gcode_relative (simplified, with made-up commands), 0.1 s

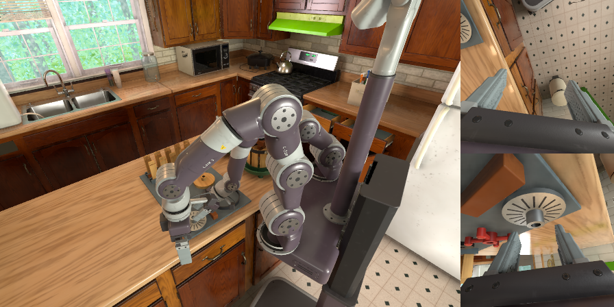R 447 172 984, 52 47 -71, -68 73 -1, 56. L 240 401 1204, 1 0 -100, -76 65 -1, 94. Base. Camera -120 641 1777, 51 -65 -57, -80 -60 -3

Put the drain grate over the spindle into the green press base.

T1 G91 G1 X1.4 Y1.7 Z-4.1 A0.7 B0.1 C0.0 S56.0
